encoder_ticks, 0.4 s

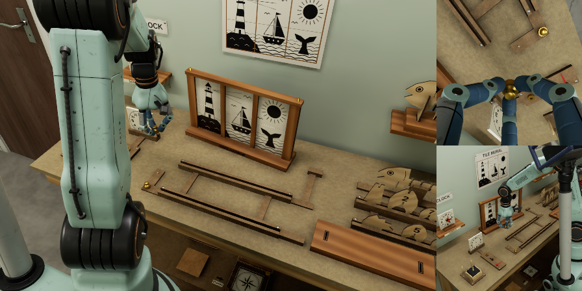R joints -24 4 117 -5 49 -90, 345 156 173, 0 0 -100, -45 89 0, 15, tips 0 -14 146, 14 7 146, -14 8 146. Torso joints 201. Base. Camera -248 -314 754, 68 31 -66, 40 -91 -1
1775,2094,3380,1987,2608,1030,15,0,-14,146,14,7,146,-14,8,146,201,0,0,2048

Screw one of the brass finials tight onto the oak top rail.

1799,2108,3226,2002,2747,781,0,0,-7,143,3,3,141,-4,3,141,201,0,0,2048
